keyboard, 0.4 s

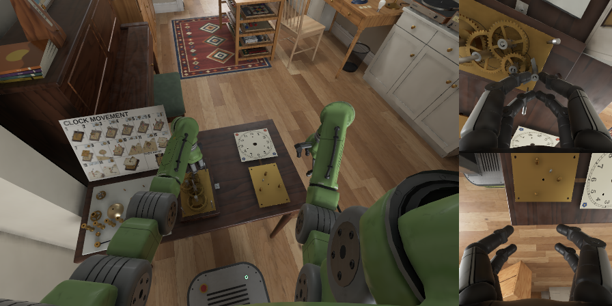R 303 654 402, 0 100 0, -22 0 98, 69, tips 18 -43 147, 18 42 147, -18 42 147, -18 -42 146. L -154 769 457, 0 100 0, -55 0 84, 9, tips 19 11 147, 18 -14 146, -18 -6 147, -18 7 146. Base. Camera 861, 0 82 57, 100 0 0

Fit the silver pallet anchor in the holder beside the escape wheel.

L> d1 r15 z11 thumb 0 6 1 index 0 -7 0 middle 0 -8 1 ring 0 8 1
